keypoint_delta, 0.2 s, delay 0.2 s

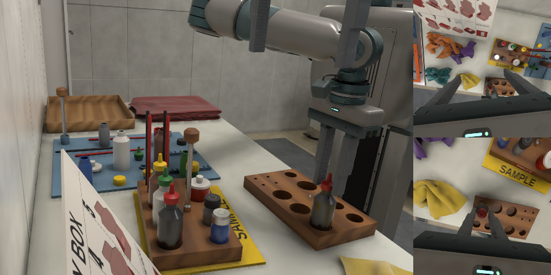R 260 304 629, -1 100 0, -48 -1 88, 37. L 120 41 476, 0 100 0, -63 0 78, 128. Base. Camera 429, 2 34 94, 100 -7 0

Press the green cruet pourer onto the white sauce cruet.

R496443503499500499499500499 L500500500 B500500500
